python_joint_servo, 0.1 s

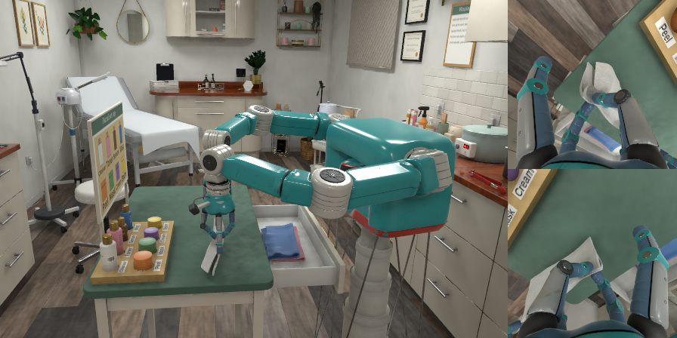R joints 99 24 -85 60 103 -85 -118, 550 -50 945, 0 0 -100, -99 13 0, 1, tips 0 -8 121, 75 0 121, 0 6 119, -83 0 119. L joints 83 32 -58 61 -99 99 36, 582 158 946, -1 -1 -100, 99 -13 0, 1, tips 0 9 119, 76 0 121, 0 -5 119, -76 0 122. Torso joints 400. Base. Camera 740 1110 1426, -24 -93 -29, -97 25 2
right.servo_j([1.736, 0.415, -1.487, 1.040, 1.805, -1.479, -2.060])
right.gripper.move(0.001)
right.move_thumb(0.000, -0.008, 0.121)
right.move_index(0.075, 0.000, 0.121)
right.move_middle(0.000, 0.006, 0.119)
right.move_ring(-0.083, 0.000, 0.119)
left.servo_j([1.455, 0.559, -1.014, 1.068, -1.731, 1.730, 0.631])
left.gripper.move(0.001)
left.move_thumb(0.000, 0.009, 0.119)
left.move_index(0.076, 0.000, 0.121)
left.move_middle(0.000, -0.005, 0.119)
left.move_ring(-0.076, 0.000, 0.122)
torso.move(0.400)
base.move(0.000, 0.000, 0.000)

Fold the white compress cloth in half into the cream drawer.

right.servo_j([1.746, 0.419, -1.482, 1.038, 1.812, -1.492, -2.062])
right.gripper.move(0.000)
right.move_thumb(0.000, 0.011, 0.107)
right.move_index(0.075, 0.000, 0.122)
right.move_middle(0.000, -0.017, 0.101)
right.move_ring(-0.084, 0.000, 0.118)
left.servo_j([1.462, 0.568, -1.007, 1.085, -1.729, 1.737, 0.639])
left.gripper.move(0.000)
left.move_thumb(0.000, -0.006, 0.109)
left.move_index(0.075, 0.000, 0.122)
left.move_middle(0.000, 0.018, 0.100)
